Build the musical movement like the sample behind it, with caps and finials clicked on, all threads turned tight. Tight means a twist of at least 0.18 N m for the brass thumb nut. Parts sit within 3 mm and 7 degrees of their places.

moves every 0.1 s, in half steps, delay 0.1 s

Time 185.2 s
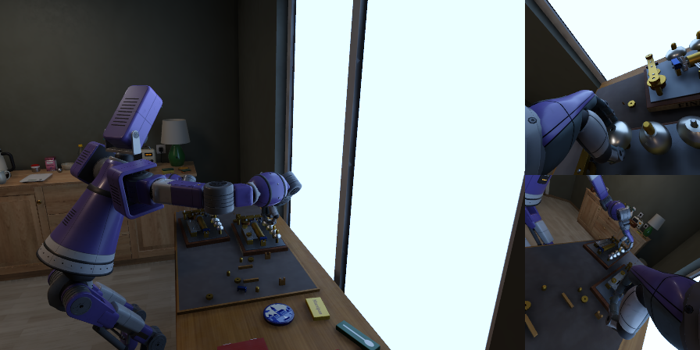C515 R506636555500600500445500583000t517540606i519551607m506543568r490541561e464586495 L434665663511599507428513432043t514486624i524427625m507428625r490457556e338630663

L498510499506498501500
L498510499509500500500
Ri500498499 L498512499
L498514499t503484498m499507498
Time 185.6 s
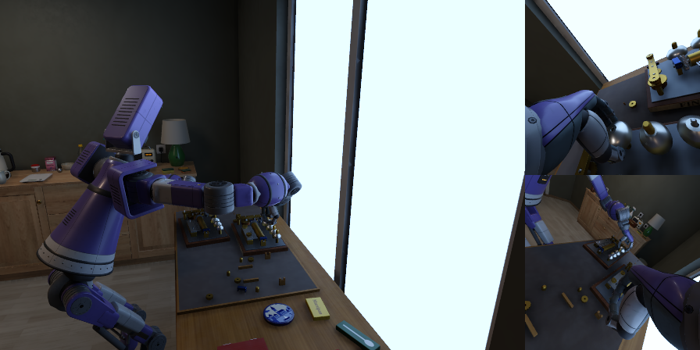C515 R506636555500600500445500583000t517540606i520551607m506543568r490541561e464586495 L434665663511599511428516432043t514486624i524427625m507428625r490457556e338630663

hold
L500514500
hold
L499514502e501498503
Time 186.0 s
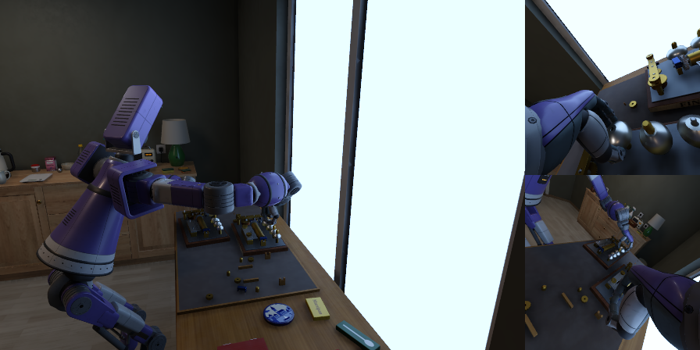C515 R506636555500600500445500583000t517540606i520551607m506543568r490541561e464586495 L434665663511599512428516432043t515486624i523427625m506428625r490457556e338630663

L498514504e499498502
L497514503e496500500
L495516502
hold
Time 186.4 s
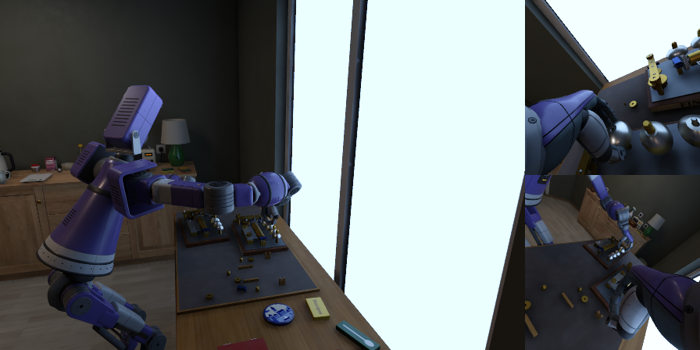C515 R506636555500600500445500583000t517540606i520551607m506543568r490541561e464586495 L434665663511599511428516432043t516486624i523427625m506428625r490457556e338629663

L495516497t500484498m501506499
hold
L497516497
L499516497
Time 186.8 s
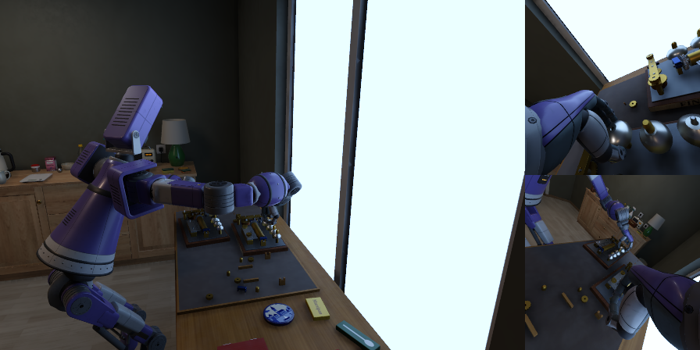C515 R506636555500600500445500583000t517540606i520551607m506543568r490541561e464586495 L434665663512599512428516432043t516485624i524426625m507427625r490457556e338629663

L499516497
L501516498
L500516500
L499516502
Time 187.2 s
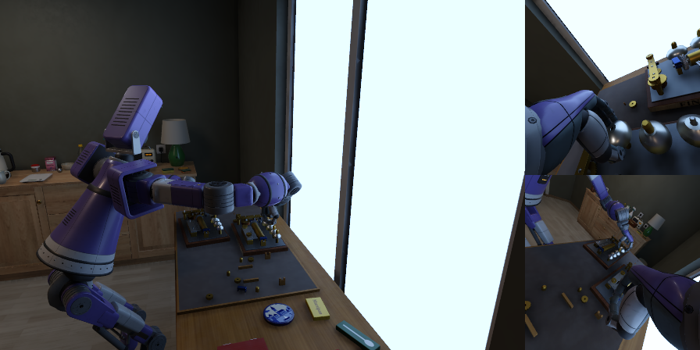C515 R506636555500600500445500583000t517540606i520551607m506543568r490541561e464586495 L434665663512599512429516432043t514485624i524427625m507427626r490457556e338630663

hold
L497518501
hold
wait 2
L497514501501500503500
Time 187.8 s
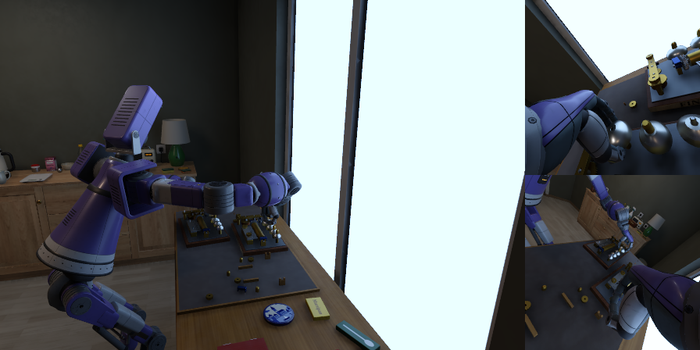C515 R506636555500600500445500583000t517540606i520551607m506543568r490541561e464586495 L434665663512599512428516432043t514486624i524427625m507427625r490457556e338630663

L497510501
L498510499506498501500
L498510499510498498500
L496512498507500499500
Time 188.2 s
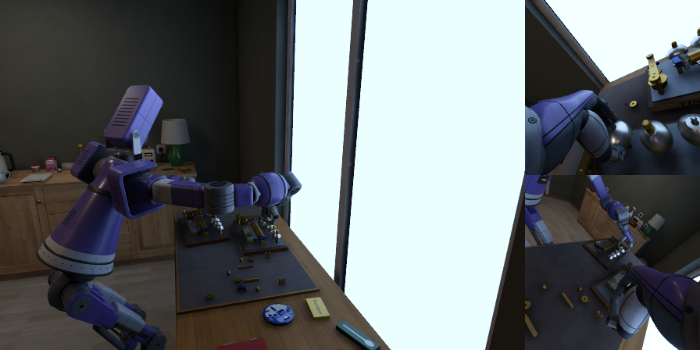C515 R506636556500600500445500583000t517540606i520551607m506543568r490541561e464587495 L434665663512598514429518432043t515486624i524427625m507428625r490457556e338630663

L498514499
hold
L500514500
hold
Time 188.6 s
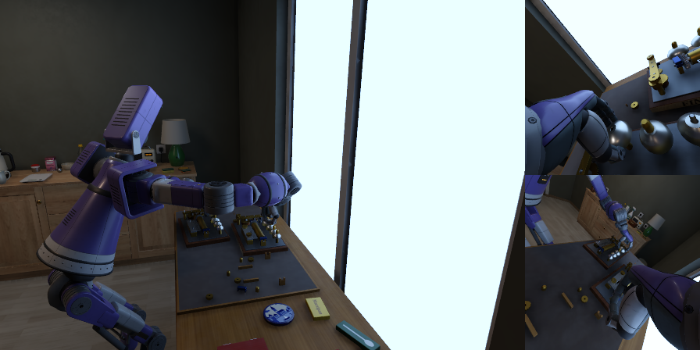C515 R506636555500600500445500583000t517540606i520551607m506543568r490541561e464586495 L434665663513598517429521433043t515486624i524427625m507427626r490457556e338630662

L501514503
L498514504
L496514505
L494514504
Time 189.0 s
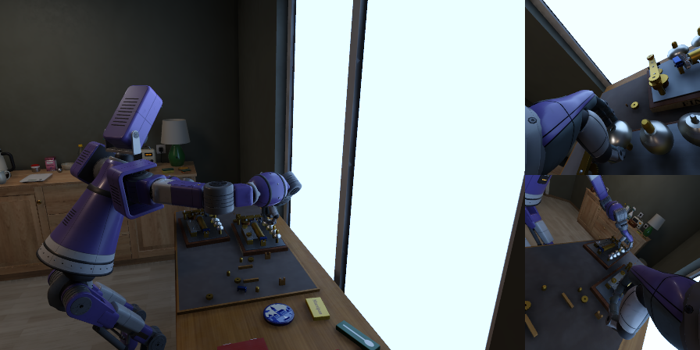C515 R506636555500600500445500583000t517540606i520551607m506543568r490541561e464586495 L434665663513598517429521433043t515486624i524427625m507428625r490457556e338630662

L493516501
L494516499
L493516497t499485498
L495516496
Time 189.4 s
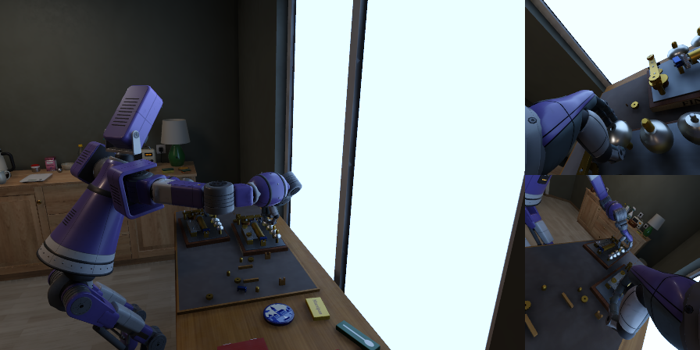C515 R506636555500600500445500583000t517540606i520551607m506543568r490541561e464586495 L434665663513598517429522433043t515485624i524426625m507427626r490457556e338631663

L500516496
Li499512498m499509497
L501516498
L502516501t503487499
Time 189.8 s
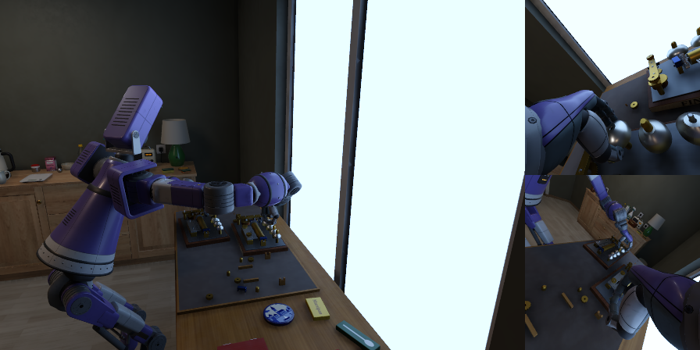C515 R506636556500600500445500583000t517540606i520551607m506543568r490541561e464586495 L434665663513598517429522433043t513484624i524426625m506426626r490457556e338631662

L499516502
Lt504485498i498510498m500508498
L496516500
hold
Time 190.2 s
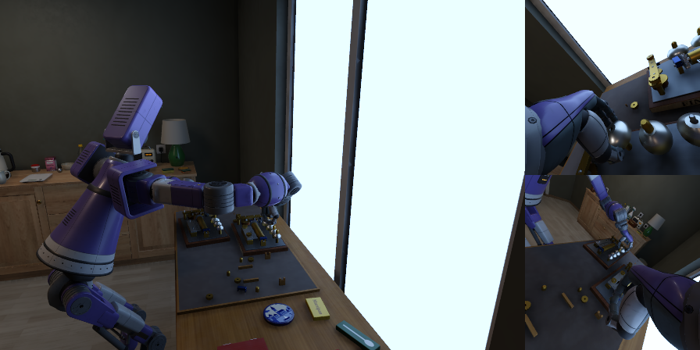C515 R506636555500600500445500583000t517540606i520551607m506543568r490541561e464586495 L434665663513598517429522433043t513486624i524427625m506428625r490457556e338631662

hold
hold
L497512501
L497506501
L496502498501498503500
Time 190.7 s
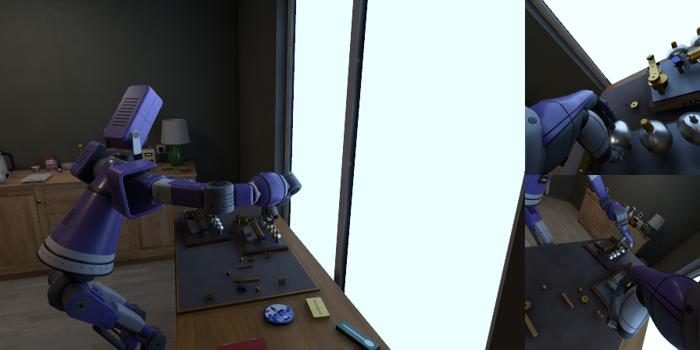C515 R506636555500600500445500583000t517540606i520551607m506543568r490541561e464586495 L434665663513598517429521433043t514485624i524426625m506427625r490457556e338631662

L496498498504498502500
L498496495506500501500
L499496493508500502500
L498496495
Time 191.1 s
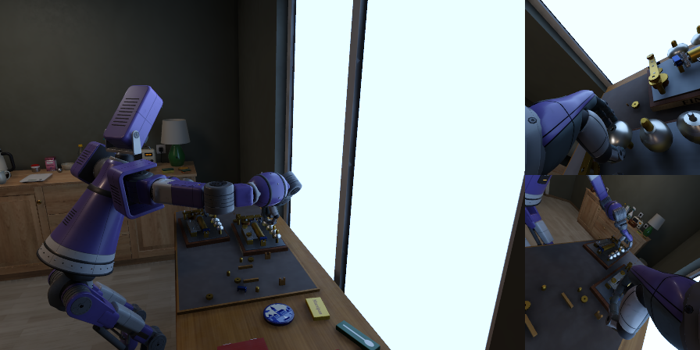C515 R506636556500600500445500583000t517540606i520551607m506543568r490541561e464587495 L433664662512597521429523433043t515486624i523427625m506428625r490457556e339631662

L498498499502500501500
L500500500502500501500
hold
L500500500
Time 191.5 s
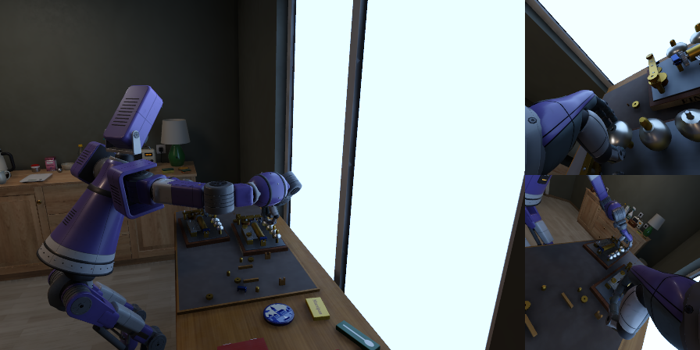C515 R506636556500600500445500583000t517540606i520551607m506543568r490541561e464586495 L433664662511597523429524434043t515486624i523427625m506428625r490457556e339631662

hold
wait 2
L500500500496500500500
L499502502494500499500
L499504502496500500500
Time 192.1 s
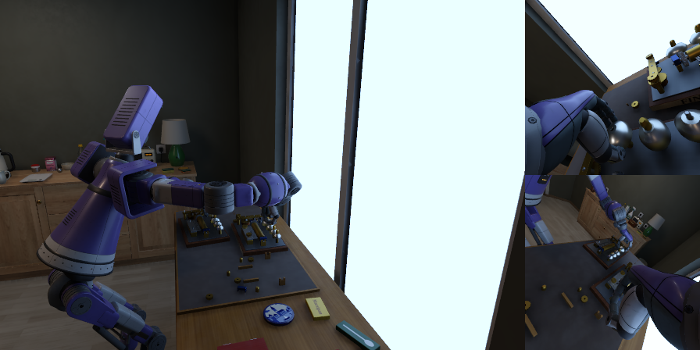C515 R506636556500600500445500583000t517540606i520551607m506543568r490541561e464586495 L433664662511597521429522433043t515486624i523427625m506428625r490457556e339631662

L500508500
L500508500498500499500m500506498
L500506500
hold
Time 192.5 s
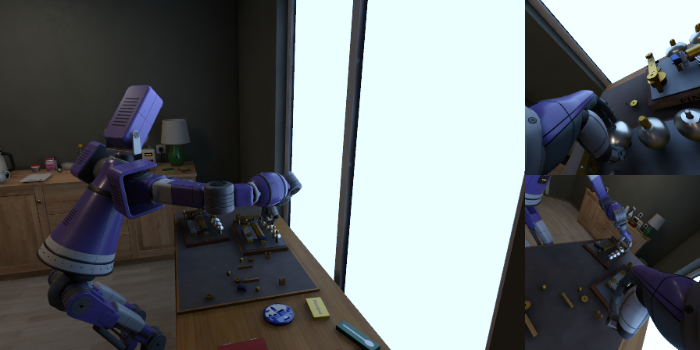C515 R506636556500600500445500583000t517540606i520551607m506543568r490541561e464586495 L433666662511598519429521433043t515486624i523427625m506428625r490457556e338631662

hold
hold
L500506500e501496503
L500512500
L500514500
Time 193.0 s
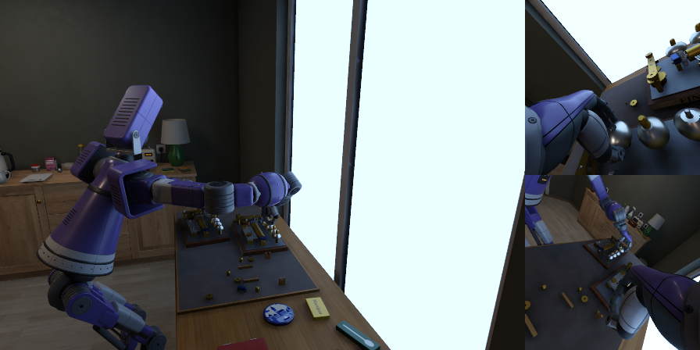C515 R506636556500600500445500583000t517540606i520551607m506543568r490541561e464587495 L433666662511598519429521433043t515486624i523427625m506428625r490457556e338631662

L500512500
L500508500
Lt500484498m500506499
hold
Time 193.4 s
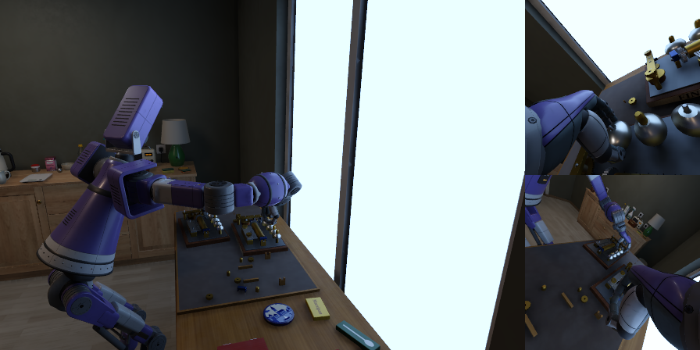C515 R506636556500600500445500583000t517540606i520551607m506543568r490541561e464587495 L433668662512598519429521433043t515486624i523427625m506428625r490457556e338632662

hold
Lt500492499i500505499m500503499
Lt501500500i500500501m500500499
Lt501501500i500499500m500499500
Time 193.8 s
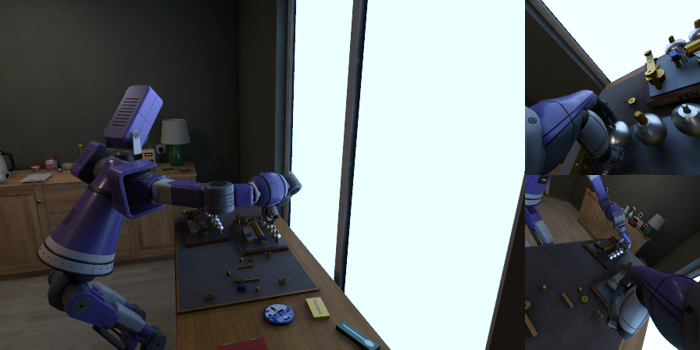C515 R506636556500600500445500583000t517540606i520551607m506543568r490541561e464587495 L433668662512598519429521433043t514486624i524427625m506428625r490457556e338632662

Lt501501500i500498500m500498500
Lt500502500i500498499m500498500
Lt500503500i500498500m500497500
Lt500508500i500490500m500489500r500501504
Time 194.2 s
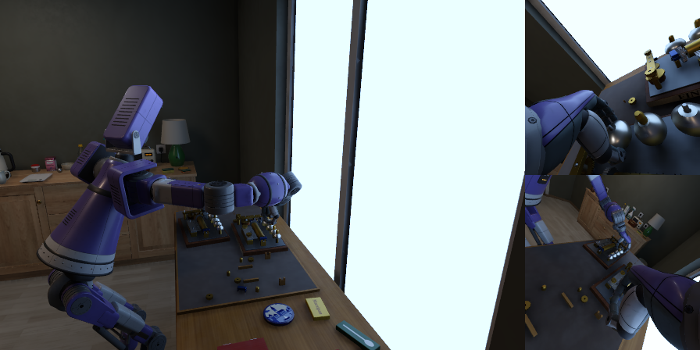C515 R506636556500600500445500583000t517540606i520551607m506543568r490541561e464587495 L433669662511598519429521433048t515488624i524424625m506426625r490457556e338632662

Lt500505500r500502506
Lt500501500i500493500r500503507
Lr500501505
Lr500501504
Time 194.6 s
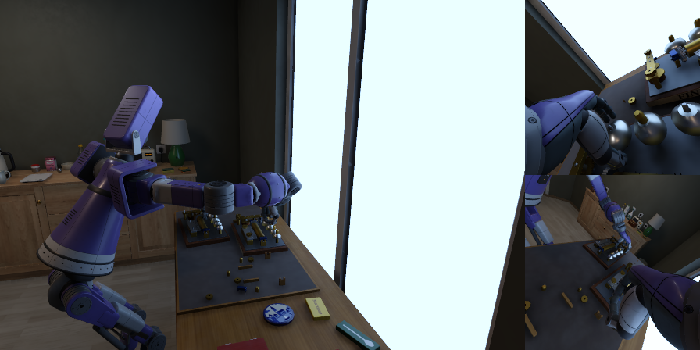C515 R506636556500600500445500583000t517540606i520551607m506543568r490541561e464587495 L433669662511598519429521433063t515494624i524415625m506415625r490459562e338632662

hold
hold
L500498500r500500501
L500492500
L500482500
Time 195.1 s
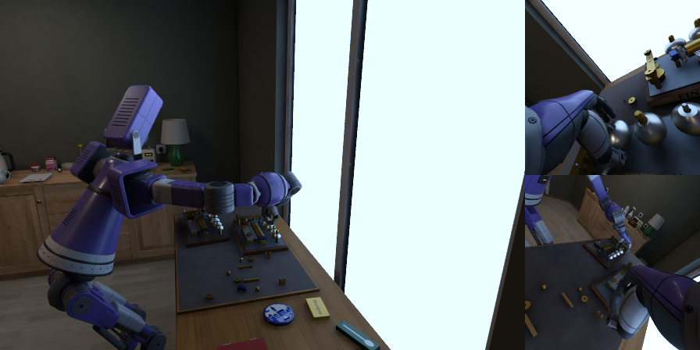C515 R506636556500600500445500583000t517540606i520551607m506543568r490541561e464587495 L433669662511598519429521433062t515492624i524415626m506415625r490460566e338632662

L504470502
L510458502497502501500
L523456506497504503500t500494500i500505500m500506500
L542464513493508506500i500511500m500511500
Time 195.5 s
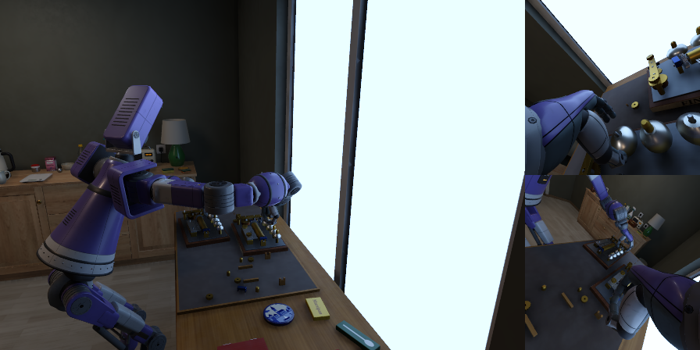C515 R506636556500600500445500583000t517540606i520551607m506543568r490541561e464587495 L434662662511598518429521433062t515492624i524415626m506415625r490460566e340630663

L561482520490510508500t500494500m500506500e553472500
L575510524487512509500t500496500i500505500m500505500e563478492
L583532525487512509500t500496500i500502500m500502500e567486483
L579550523488512508500t500496500
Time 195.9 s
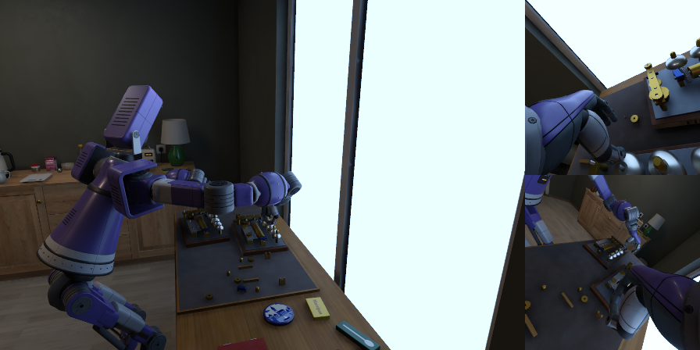C515 R506636556500600500445500583000t517540606i520551607m506543568r490541561e464586495 L446659666506599510423511437047t515486624i524425626m506423625r490460566e351624662

L570554521490512507500t500500501
L552552517493508506500t501496500i500503500m500503500r500500499
L536542512495506502500t500499500i500501500m500501500r500499500
L519530507497504501500t500495499i500502499m500502499r500500499
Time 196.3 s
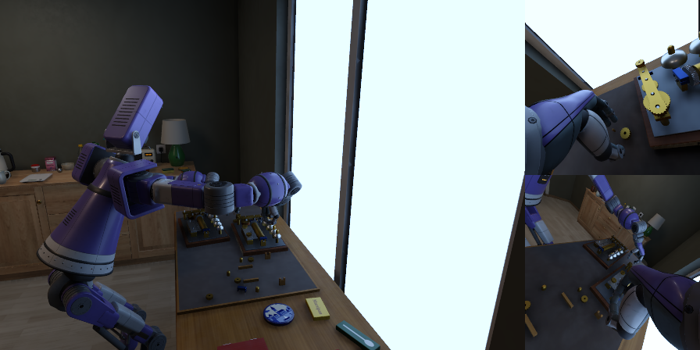C515 R506636556500600500445500583000t517540606i520551607m506543568r490541561e464587495 L461670670500600501418501443042t515483625i524426626m506426625r490460566e365623656

L507518503t500499500i500499500m500499500r500500501
L502508501
hold
Lt500501500
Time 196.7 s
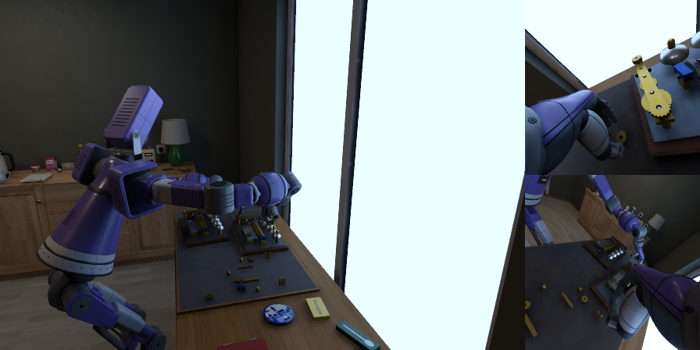C515 R506636556500600500445500583000t517540606i520551607m506543568r490541561e464587495 L464674671500600500417500445038t515480624i524426625m506426625r490460566e368623654

hold
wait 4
L500508500
L500516500
L501524498
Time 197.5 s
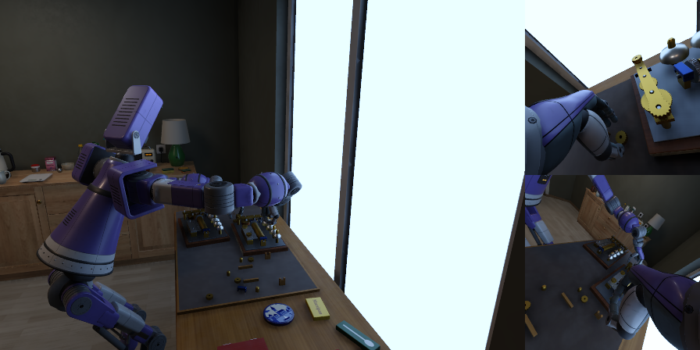C515 R506636556500600500445500583000t517540606i520551607m506543568r490541561e464587495 L464675671500600500417500445040t515481624i524426626m506426625r490460566e368624654

L501528498
L500524500
L500516500
L500508500
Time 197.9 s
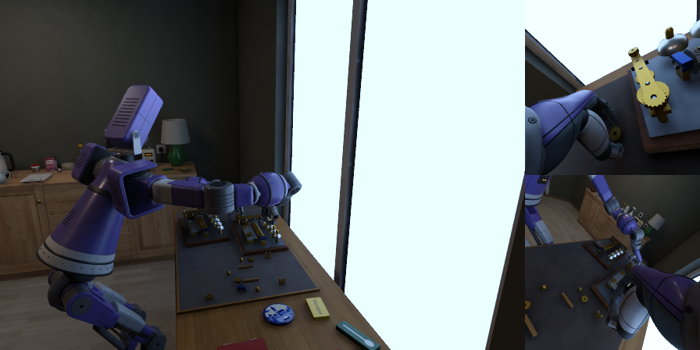C515 R506636556500600500445500583000t517540606i520551607m506543568r490541561e464587495 L464680671500600500417500445040t515481624i524426626m506426625r490460567e368626652

hold
hold
Lt500497500i500503500m500503500
Lt500495500i500506500m500505500
Lm500505500
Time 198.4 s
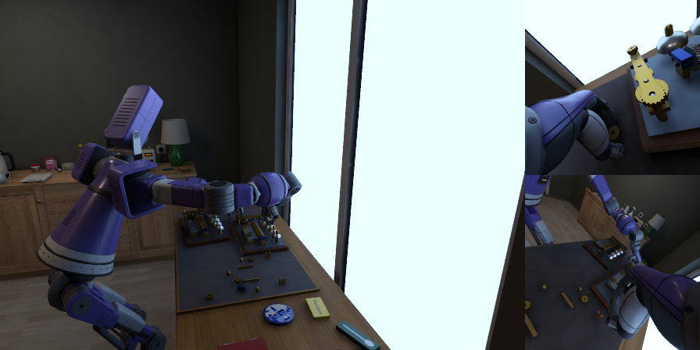C515 R506636556500600500445500583000t517540606i520551607m506543568r490541561e464587495 L464681671500600500417500445037t515480624i524427626m506427625r490460567e368626652

Lt500496500i500506500m500505500
Lt500496500i500506500m500505500
Li500506500m500505500
Lt500496500i500506500m500505500
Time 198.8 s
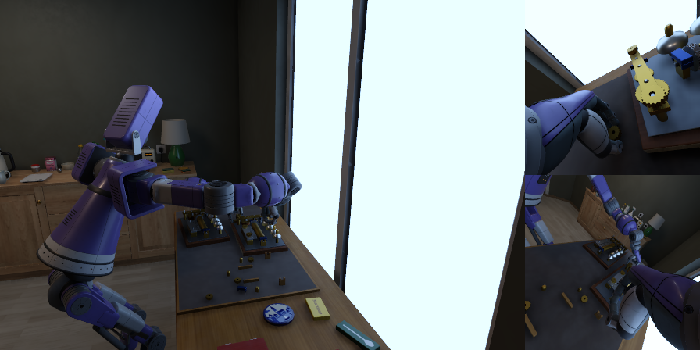C515 R506636556500600500445500583000t517540606i520551607m506543568r490541561e464587495 L464681671500600500417500445025t515474624i524435626m506434625r490460567e368626652

Lt500496500i500506500m500505500
Lt500501500i500501500m500505500
Lt500499500i499502499m500501500
Lt501493499i499504499m500502499r500500499
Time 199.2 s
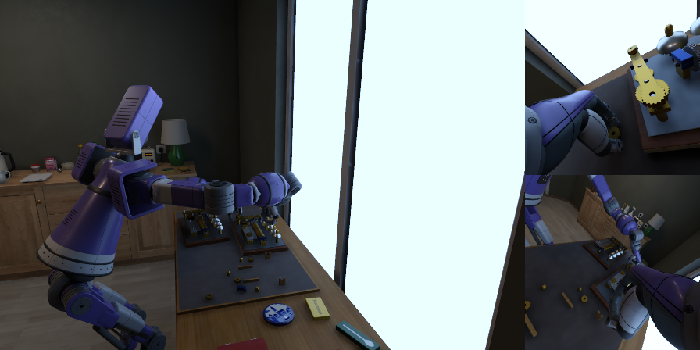C515 R506636556500600500445500583000t517540606i520551607m506543568r490541561e464587495 L464681671500600500417500445021t515474625i524439626m506439626r490460567e368626652

Lt501487497i499507498m500503498r500500497
Li499506498
Lt501488497i499507498m500505498r500500497
Li499508498r500500497
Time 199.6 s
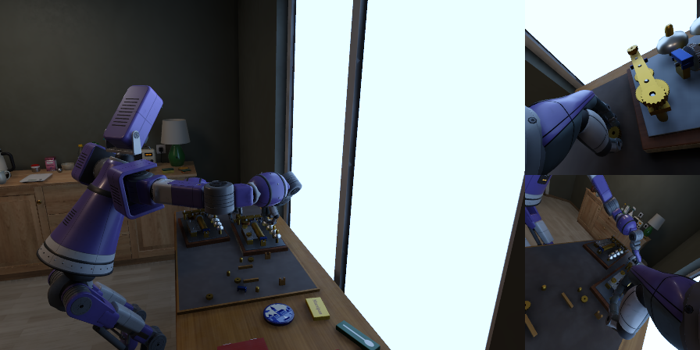C515 R506636556500600500445500583000t517540606i520551607m506543568r490541561e464587495 L464681671500600500417500445018t515472624i524439626m506438625r490460564e368626652

Lt501488497m500506498r500500497
Lr500500497
L500498500t501487497r500500497
L500490500
